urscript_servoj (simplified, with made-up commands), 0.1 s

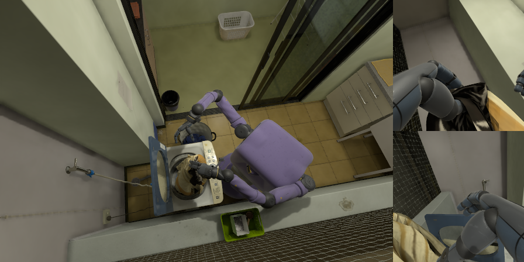R joints 56 105 -15 108 107 -56 72, 426 -456 1378, 51 65 -56, 80 -59 4, 83, tips 17 -11 104, 26 92 106, 7 92 106. L joints 110 -20 -67 55 38 -27 62, 501 -311 1431, 35 -79 -50, -45 33 -83, 2, tips 14 -26 106, 26 -43 108, 7 -43 108. Torso joints 384. Camera 629 -160 2440, -26 -25 -93, -72 70 1
right: servoj([0.9797, 1.8271, -0.2701, 1.8894, 1.8630, -0.9847, 1.2494])
right: rq_move(0)
right: set_thumb([0.017, -0.011, 0.104])
right: set_index([0.026, 0.092, 0.106])
right: set_middle([0.007, 0.092, 0.106])
left: servoj([1.9149, -0.3415, -1.1618, 0.9584, 0.6689, -0.4691, 1.0790])
left: rq_move(249)
left: set_thumb([0.014, -0.026, 0.106])
left: set_index([0.026, -0.043, 0.108])
left: set_middle([0.007, -0.043, 0.108])
set_torso([0.384])

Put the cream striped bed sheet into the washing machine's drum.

right: servoj([1.0233, 1.8380, -0.2688, 1.9108, 1.8887, -0.9172, 1.3590])
right: set_thumb([0.017, -0.012, 0.104])
right: set_middle([0.007, 0.093, 0.106])
left: servoj([1.9183, -0.3411, -1.1595, 0.9586, 0.6700, -0.4703, 1.0800])
left: rq_move(255)
left: set_thumb([0.021, -0.062, 0.088])
left: set_index([0.026, -0.018, 0.090])
left: set_middle([0.007, -0.027, 0.099])
